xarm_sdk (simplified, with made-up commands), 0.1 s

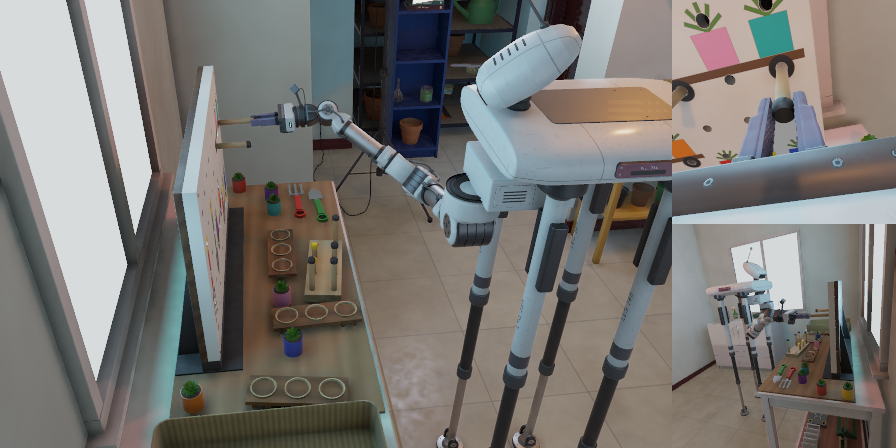R 760 -542 350, 100 2 -6, 2 -100 0, 19. Base. Camera 678 1202 1116, -8 -83 -55, -100 9 0
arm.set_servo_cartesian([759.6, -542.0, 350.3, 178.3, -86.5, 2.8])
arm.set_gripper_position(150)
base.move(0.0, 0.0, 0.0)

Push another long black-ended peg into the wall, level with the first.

arm.set_servo_cartesian([782.0, -540.1, 348.7, 177.5, -86.4, 3.5])
arm.set_gripper_position(1)
base.move(0.1, 0.0, 0.0)
